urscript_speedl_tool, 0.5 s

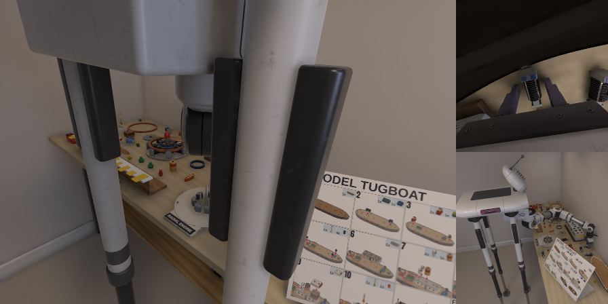R 347 485 805, 0 100 -1, 72 -1 -70, 50. Base. Camera 501, 3 41 91, 100 -8 0

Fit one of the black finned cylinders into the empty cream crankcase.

speedl(in_tool([-0.001, 0.001, -0.008, 0.00, 0.00, 0.00]), a=5)
rq_move(214)
set_base([0.000, 0.000, 0.000])
